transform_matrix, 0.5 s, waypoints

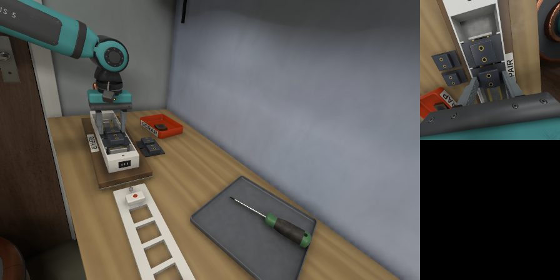R 565 180 85, 0 0 -100, -98 -20 0, 53. Camera 584 -435 389, 43 78 -45, 90 -39 19
matrix: 0.205 -0.979 0.001 0.565 -0.979 -0.205 -0.001 0.180 0.002 -0.001 -1.000 0.085; gripper: 0.053

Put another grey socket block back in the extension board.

matrix: 0.204 -0.979 -0.002 0.611 -0.979 -0.204 0.001 0.173 -0.001 0.002 -1.000 0.124
